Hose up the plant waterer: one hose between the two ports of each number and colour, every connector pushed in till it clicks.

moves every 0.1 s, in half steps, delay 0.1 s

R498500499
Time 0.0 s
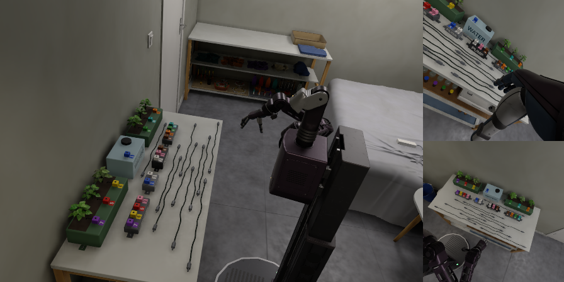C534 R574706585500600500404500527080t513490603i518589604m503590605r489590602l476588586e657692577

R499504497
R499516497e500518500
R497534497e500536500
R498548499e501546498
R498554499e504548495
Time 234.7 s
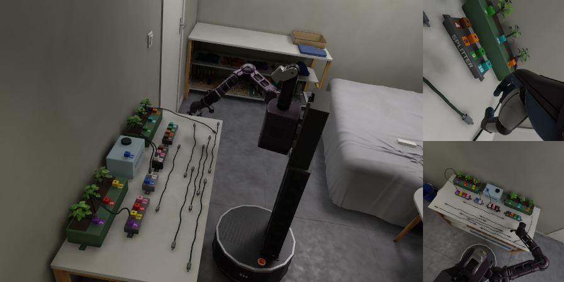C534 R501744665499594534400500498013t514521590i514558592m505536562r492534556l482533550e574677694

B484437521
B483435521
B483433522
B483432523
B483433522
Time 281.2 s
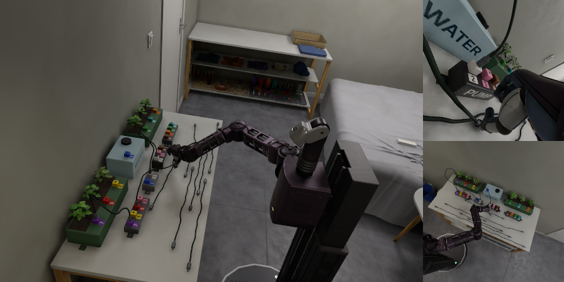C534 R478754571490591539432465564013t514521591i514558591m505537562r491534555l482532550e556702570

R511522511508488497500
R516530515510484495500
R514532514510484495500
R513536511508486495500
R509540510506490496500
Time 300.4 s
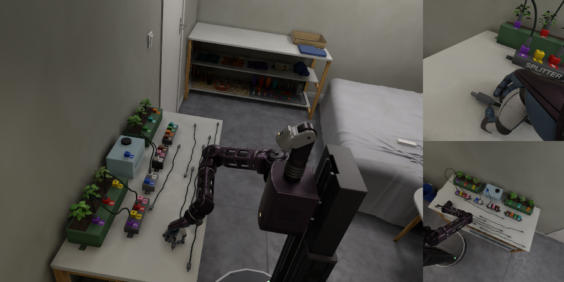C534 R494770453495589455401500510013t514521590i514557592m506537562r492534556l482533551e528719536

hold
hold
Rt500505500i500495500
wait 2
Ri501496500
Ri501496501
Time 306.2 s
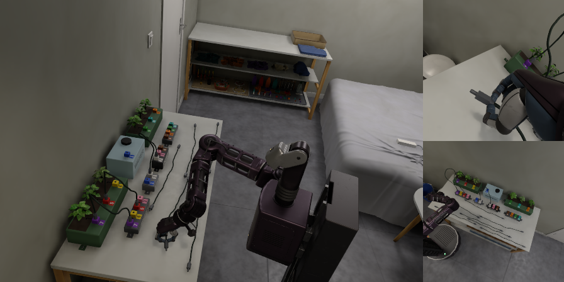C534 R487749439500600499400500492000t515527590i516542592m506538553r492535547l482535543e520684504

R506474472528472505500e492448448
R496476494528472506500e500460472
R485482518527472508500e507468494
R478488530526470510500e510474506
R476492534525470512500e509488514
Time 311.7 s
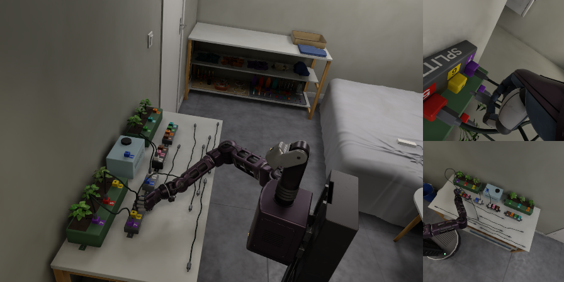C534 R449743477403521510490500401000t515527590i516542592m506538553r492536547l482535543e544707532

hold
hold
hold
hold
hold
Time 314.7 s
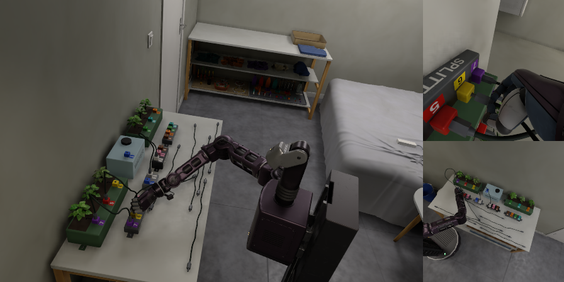C534 R446748476412546508490498401000t515527590i516542592m506538553r492536547l482535543e537699528

Rt502513494i503487491
Rt502514493i503486490
Rt502516492i503485488
Rt502517491i504484487
R503508499
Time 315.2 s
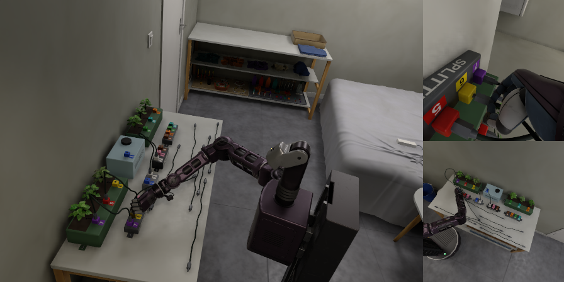C534 R446749476412546508490498401000t515528590i516542592m506538553r492536547l482535543e537700528

hold
R502510501
R501514503
R501520503
R502524501
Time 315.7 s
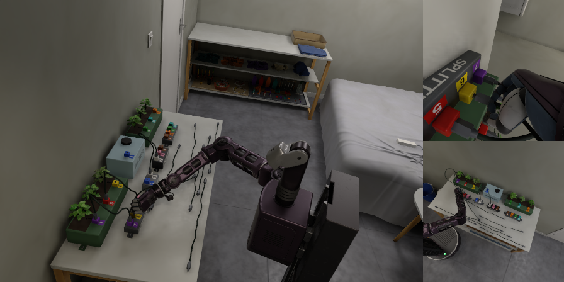C534 R446749476412546508490498401000t515528590i516542591m506538553r492536547l482535543e537700528

R502526501
R502528501
R502524501
R503526499
hold
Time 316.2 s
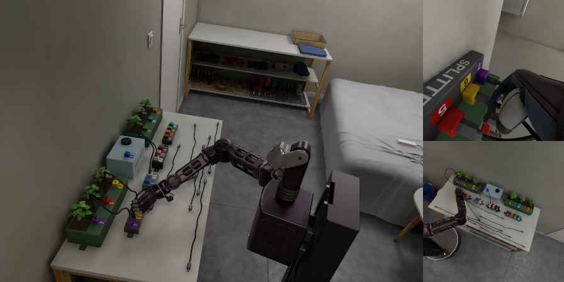C534 R446750476411545508490498401000t515528590i516542591m506538553r492536547l482535543e538703528

hold
R503516499
R503504499
R503498497
R503494497
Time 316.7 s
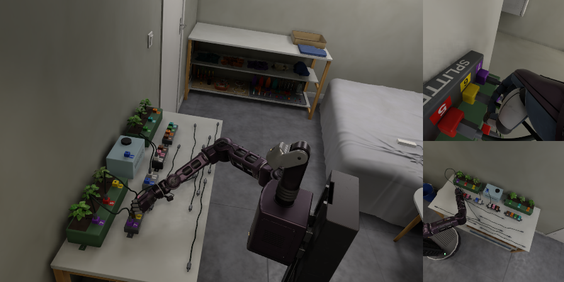C534 R446750476412546508490498401000t515528590i516542591m506538553r492536547l482535543e538701528

hold
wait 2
Rt501511494i502491492m500500502r500499501l500500501
Rt500501500i500504498m500499504r500499503l501498505
Rt499494501i498514500m500498507r500497506l500498504
Rt499492502i498515500m499499507r500498507l501498506
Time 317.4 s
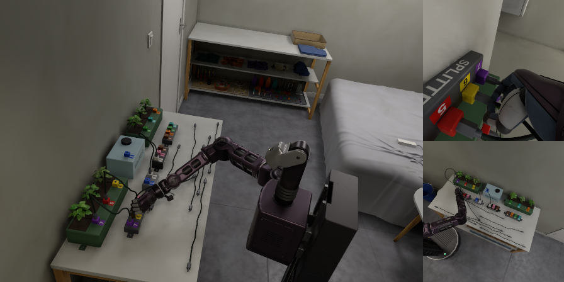C534 R446750476412546508490498401000t515528590i516545591m506537555r492535549l482534545e538700528

Rt499491501i498513501m499500506r500499505
Rt499496500i499505501
Rt500499499i500501500
R503500499t500501499r500500501
R514494497
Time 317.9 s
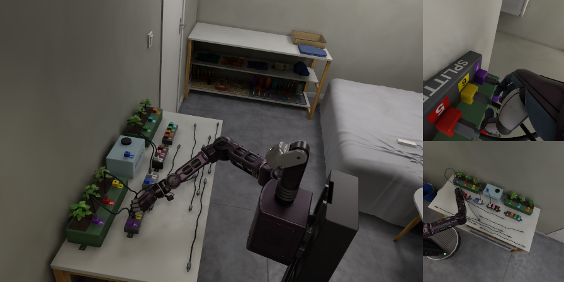C534 R447750476412546508490498401015t514520591i514558592m505537562r492534555l482532550e538700528

R527488496
R537482493499506497500
R540476492500512496500
R538468491498520493500e491400486
R536464495498530489500e490396477
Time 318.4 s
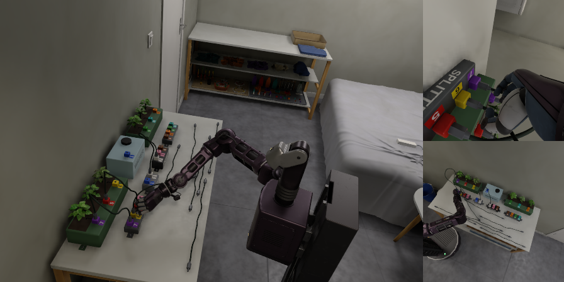C534 R453746475413548511486498401014t514521590i514558591m505537562r492534555l482532550e539691529

R539464504497536486500e499412480
R543470517498538484500e510438491
R543478532495540485500e521462506
R538488540495540485500e524484516
R534496545494538487500e527502523
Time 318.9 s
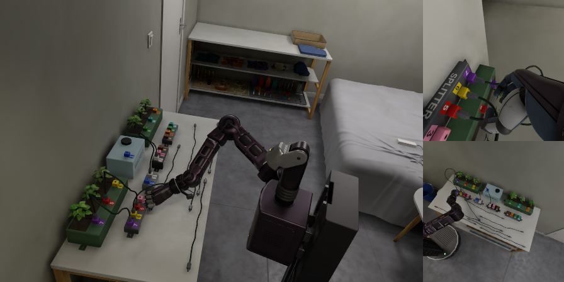C534 R465739481428559536454498411014t514521590i514558591m505537562r492534555l482532550e540672527

R531500548492538486500e530514529
R528504549492540488500e529524530
R528506549492540488500e529530530
R527506551489540489500e529528526
R527506551489538489500e526516521
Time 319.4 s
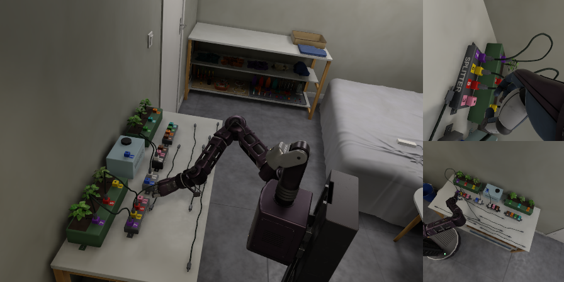C534 R472739493448568552429499430014t514521590i514558591m505537562r492534555l482532550e547676533

R527504551488538491500e524506516
R527504551488540491500e521504512
R527506551488540493500e523502513
R527506553488540493500e525500514
R528504554487538495500e525502512
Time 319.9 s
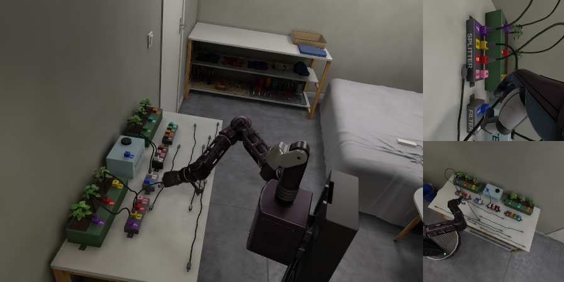C534 R481742508475578557408499461014t514521590i514558591m505537562r492534555l482532550e553679538

R528504554487538495500
R529504552486538497500
R527506551484540496500
R527506551485540499500
R527506551485538499500
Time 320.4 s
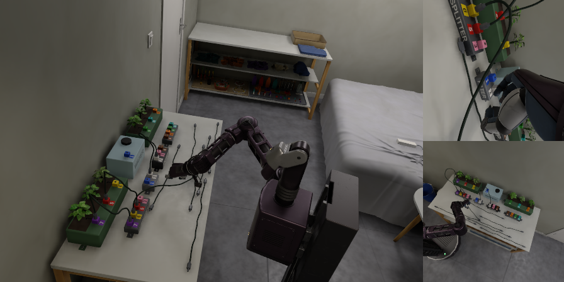C534 R488743522497586551400500494014t514521590i514558591m505537562r492534555l482532550e560680541

R529504552487538501500
R529504552487538501500e531502510
R529506552486540503500
R529508552486538503500
R532512555488534504500
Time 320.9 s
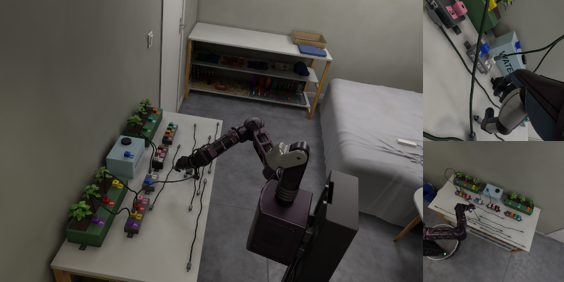C534 R496745535511592538404500528014t514521590i514558591m505537562r492534555l482532550e568682544

R537520559490530503500
R537530555495518502500
R534538545
R524534531
R518524520500500500500
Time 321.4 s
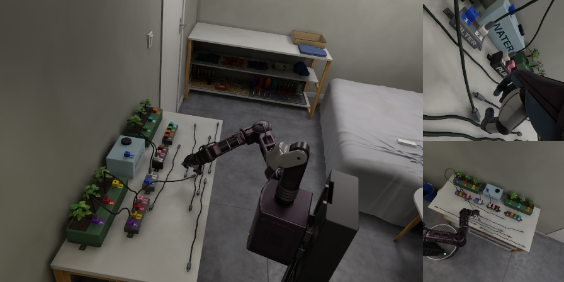C534 R504752548515594530410500544014t514521590i514558591m505537562r492534555l482532550e579687547

R509512510
hold
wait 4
R497500497
hold
hold
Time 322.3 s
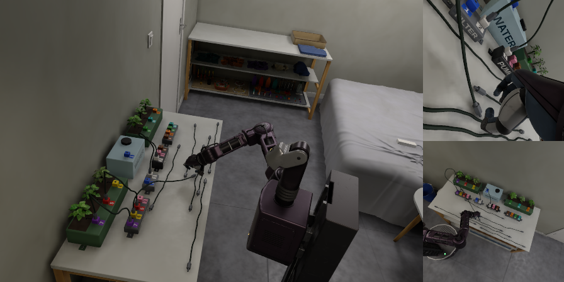C534 R506755551515594530410500544014t514521590i514558591m505537562r492534555l482532550e581688548

R501498498
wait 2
R499508502504508506500
R498520506508514512500e485506499
R498526506509518514500
R498526506510518513500
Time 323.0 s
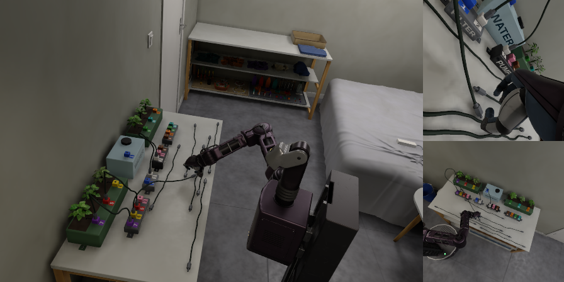C534 R506757551513594532413496549014t514521590i514558591m505537562r492534555l482532550e580689547

R500534506510518513500
R498538506510516513500
R499538502508510507500
R500530500
R501516498
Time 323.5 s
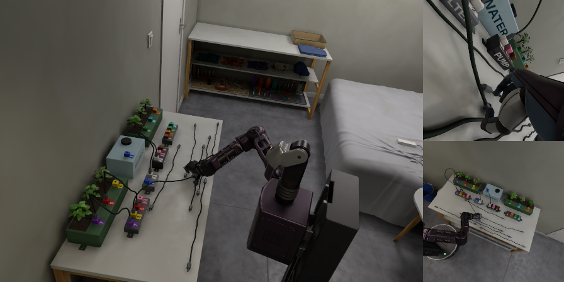C534 R505766553508592538421483559014t514521590i514558591m505537562r492534555l482532550e574694547

hold
hold
hold
Rt500504500i500495500
hold
hold
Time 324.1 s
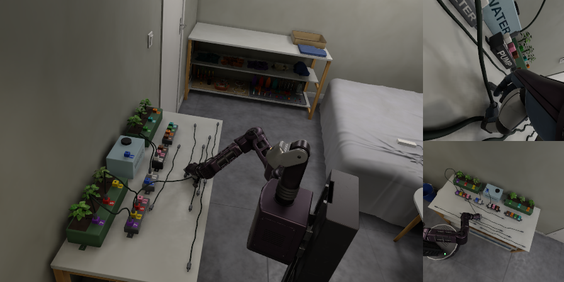C534 R505768553509592538421483559012t514522590i514556592m505537562r492534555l482532550e573695546

Rt501503500i501495500
Ri501495500
Rt500498500i501495500
Rt499496500i500495500
Ri500495500
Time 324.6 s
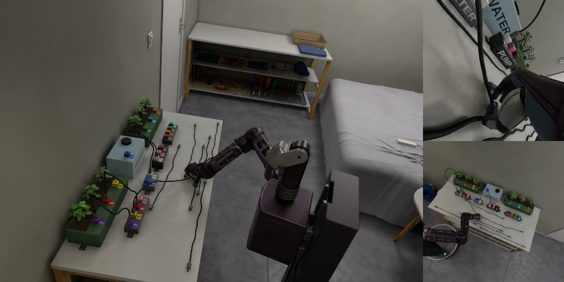C534 R505768553509592538421483559005t515525590i516549592m505537562r492534555l482532550e573695546

Rt500498500i500495500
Ri501495499
Rt501505499i501496498
Rt500504500i500497499
Rt500505500
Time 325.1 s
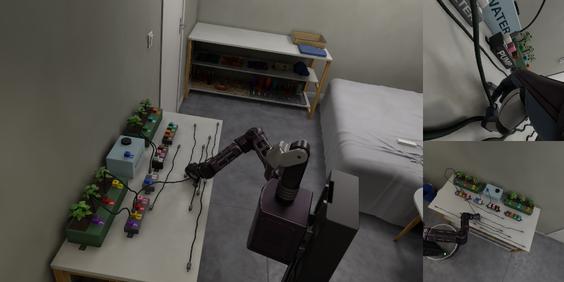C534 R505768553509592538421483559003t514524590i516543591m505537562r492534555l482532550e573695546

Rt500501499
Rt501508497i502492496m500500498r500500498l500501499
Rt502512494i503488492m500500497l500500498
R501488498t502513494r500500497
R499472497t502513494i503488492m500500497l501500498
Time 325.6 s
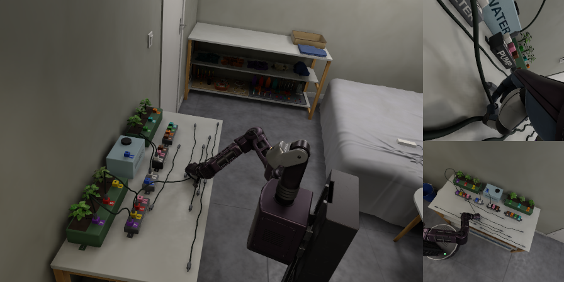C534 R505768553509592538421483559000t515527590i516542591m505537560r492534554l482533549e573695546

R491456495494500504500t501513494i503488491r500500498l501500498
R480446490486500509500t501514494m500500497r500500498
R469442481477500515500i503487491r500500498l500500498
R461442472469498518500t501515493i503487490m500500497r500500498l500500498e511476500
R459446461467498519500i503486490r500500498e506478500
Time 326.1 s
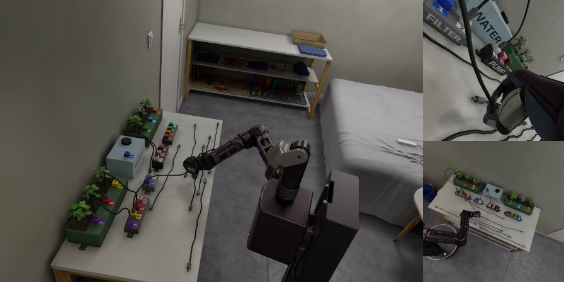C534 R501756551502596527422484561000t515528590i516542591m505537556r492533551l483533546e577692547

R461452451466498521500t502515492m500500498r500500498l500501498e506484500
R463458441465498523500t502516492i503485489m500501498e503488499
R464464437465500523500r500501498e500494500
R467466436466500521500i503485488l500501499
R468466434466500521500t502517490i504484487
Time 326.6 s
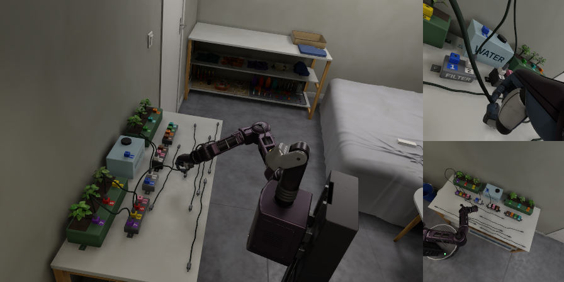C534 R490745536483598498424488564000t515528590i516542592m505538553r492534548l482534544e577688547

R468468434466500521500r499501499
R468468434467500524500
R468468434467500524500r499501500l500501500
R468468434467502524500
R468468434467502524500e484508498
